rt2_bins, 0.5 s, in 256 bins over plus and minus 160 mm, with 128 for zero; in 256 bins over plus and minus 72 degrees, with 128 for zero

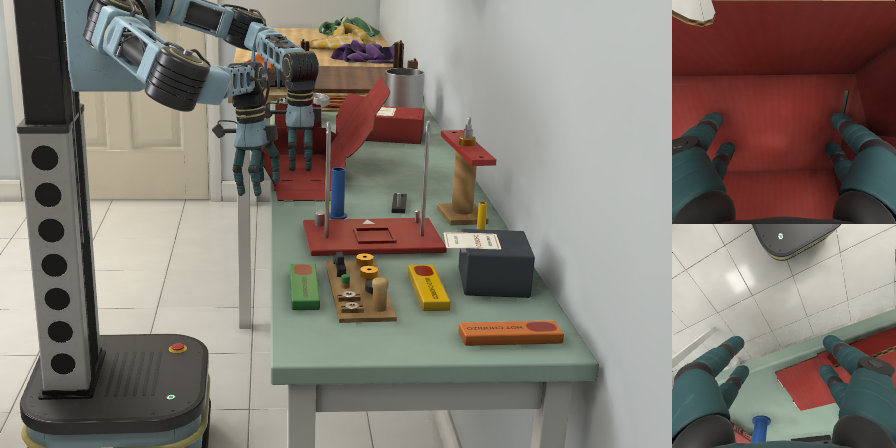R 349 -206 33, 11 -5 -99, 42 91 0, 82, tips 19 -49 131, 19 49 131, -19 49 131, -19 -49 131. L 448 38 13, 1 2 -100, 4 100 2, 109, tips 19 56 130, 19 -70 127, -19 -63 128, -19 55 130. Base. Camera 328 -2090 644, 9 93 -35, 100 -9 2

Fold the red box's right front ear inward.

0 177 180 127 133 139 149 66 128 128 128 128 128 128 128 128 128 128 128 128 128 128 128 128 128 128 112 128 124 128 128 146 130 128 138 128 128 123 130 128 128 128
